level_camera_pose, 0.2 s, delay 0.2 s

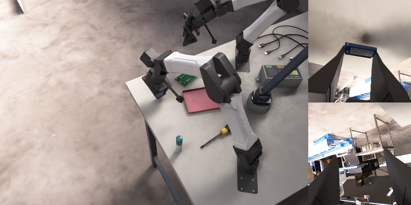R 105 782 998, -78 62 3, -6 -4 -100, 75. L -25 858 716, -18 92 35, -82 5 -57, 47. Camera 894, -5 79 61, 100 6 0
R526695499422562503494496400075 L494715429482592535418505443047

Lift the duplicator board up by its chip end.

R524698490436577493510499401075 L500706428486587547431525432037
